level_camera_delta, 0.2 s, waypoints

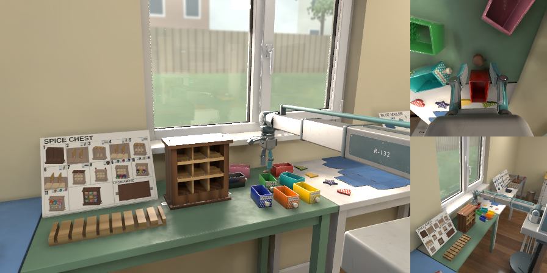R 300 452 1328, 0 100 0, -35 0 94, 47. Base. Camera 1318, 0 23 97, 100 0 0

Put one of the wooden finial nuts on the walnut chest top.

R500503500500500500500
